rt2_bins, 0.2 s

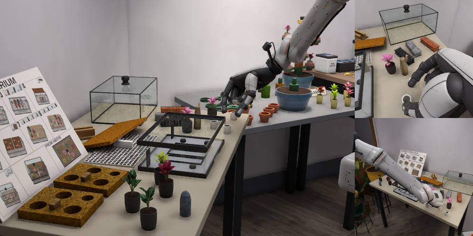R 726 -71 79, -7 58 -81, 100 -2 -9, 13, tips 21 39 177, 30 95 178, 8 52 100, -13 48 93, -28 48 86. Base. Camera -283 1081 526, 71 -63 -30, -66 -75 0

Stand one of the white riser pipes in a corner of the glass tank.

0 130 119 124 128 128 109 232 128 128 128 128 128 128 128 128 128 128 128 128 128 128 128 128 128 128
